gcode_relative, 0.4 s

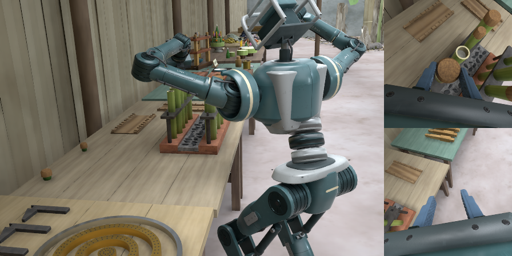R 483 -427 1138, 70 -20 -68, -21 -98 6, 50. L 517 184 1042, 62 -16 -77, -24 -97 0, 46. Base. Camera -1023 1050 1350, 81 -50 -30, -53 -84 -5

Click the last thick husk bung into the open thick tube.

T2 G91 G1 X1.3 Y0.7 Z-17.6 A0.0 B0.0 C0.0 S36.1
